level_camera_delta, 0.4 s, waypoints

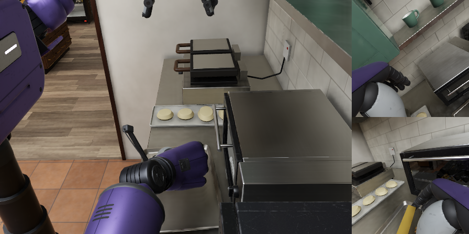R -39 688 784, -24 66 71, 95 0 32, 71, tips 26 15 218, 26 147 219, 11 79 109, -18 75 98, -39 73 89. L -5 242 982, 0 100 0, -100 0 4, 168, tips 26 19 216, 37 -182 218, 7 -183 219, -22 -184 213, -49 -181 180. Camera 774, -3 55 83, 100 5 0

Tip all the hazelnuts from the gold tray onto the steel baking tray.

R505497485534507510485t501510500i501490500m500500500r500500500l501499500 L500500500500500500500
